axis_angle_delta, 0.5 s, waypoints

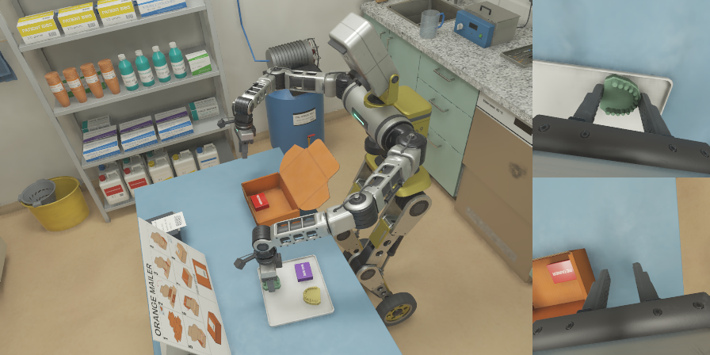R 506 -205 142, 17 0 -99, 0 -100 0, 35. L 578 318 19, 0 0 -100, -21 -98 0, 53. Base. Camera 708 1111 1165, -16 -73 -66, -95 30 -11

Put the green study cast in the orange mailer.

right position: 0.0 0.0 0.0
left position: -0.9 -3.1 5.1; rotation: 0.01 -0.02 1.00 1.5; gripper: 5.0
base: 0.0 0.0 0.0
